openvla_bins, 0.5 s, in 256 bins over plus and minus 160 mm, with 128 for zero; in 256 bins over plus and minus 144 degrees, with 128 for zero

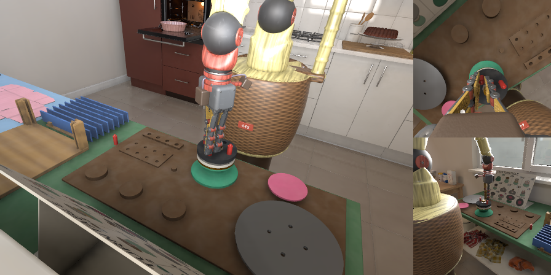R 11 20 638, -8 84 53, -48 -50 72, 12. Camera 483, 7 -85 -53

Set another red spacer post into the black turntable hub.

128 131 130 128 128 128 14
